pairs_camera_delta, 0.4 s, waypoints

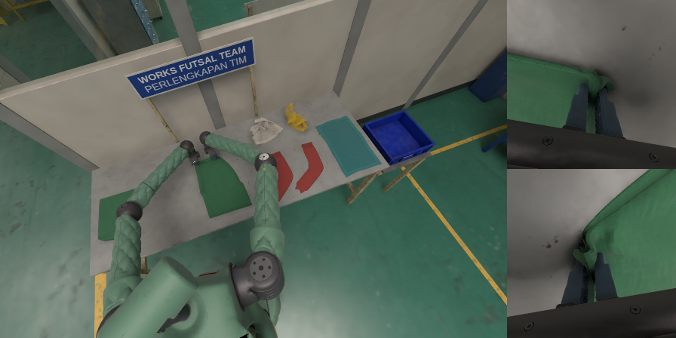R -278 -81 1594, 13 57 81, 31 75 -58, 10. L -403 -44 1579, 9 45 89, -32 -83 46, 11. Base. Camera 2160, -9 -46 -88

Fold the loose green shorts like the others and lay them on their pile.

R: position x=+0 y=-4 z=-21 rotation rx=+3.1 ry=-0.6 rz=+0.0 grip=-5 | L: position x=+1 y=-1 z=-18 rotation rx=-0.1 ry=-0.1 rz=+0.0 grip=-4
